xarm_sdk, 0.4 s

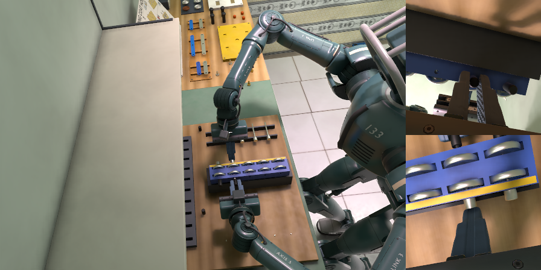R 480 -59 89, 0 34 -94, 100 -1 0, 0. L 480 47 85, -1 -94 -34, 100 -1 0, 11. Base. Camera 522 566 969, 4 -64 -77, -99 7 -11
right.set_servo_cartesian([479.7, -59.4, 88.7, 179.9, -19.9, 89.6])
right.set_gripper_position(0)
left.set_servo_cartesian([479.8, 46.9, 85.5, -179.3, 69.9, 90.2])
left.set_gripper_position(85)
base.move(0.0, 0.0, 0.0)

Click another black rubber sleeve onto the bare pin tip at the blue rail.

right.set_servo_cartesian([478.4, -50.4, 89.6, 179.9, -21.7, 89.7])
left.set_servo_cartesian([477.1, 33.1, 85.2, -179.3, 70.4, 89.7])
left.set_gripper_position(9)
